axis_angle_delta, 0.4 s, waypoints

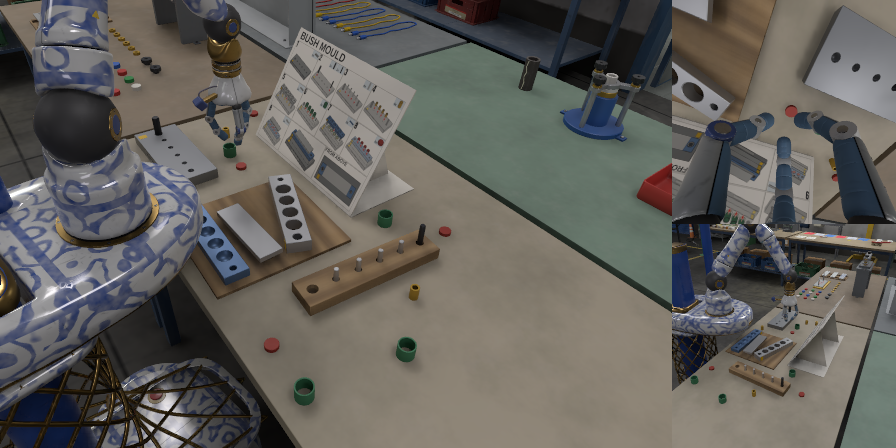R 425 140 114, 0 1 -100, 32 95 1, 27, tips 0 -22 147, 19 11 147, -18 10 146. Base. Camera -172 -701 707, 58 50 -64, 68 -73 3

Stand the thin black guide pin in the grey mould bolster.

position: 3.0 -15.3 0.4; rotation: -0.94 -0.35 -0.02 0.7; gripper: 2.7; thumb: 0.0 0.0 0.0; index: 0.0 0.0 0.0; middle: 0.0 0.0 0.0
base: 0.0 0.0 0.0
